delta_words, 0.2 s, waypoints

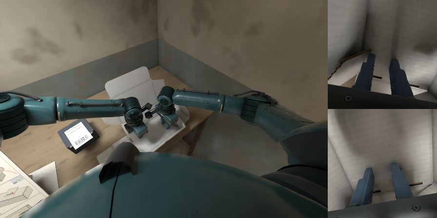R 10 576 361, -1 100 0, -63 0 78, 28. L -122 564 303, -4 100 5, 63 7 -77, 24. Base. Camera 590, 0 78 63, 100 0 0

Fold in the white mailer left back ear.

R down 11 tipaway 0 close 1 L right 5 near 8 tipnear 2 tipright 1 B500500500
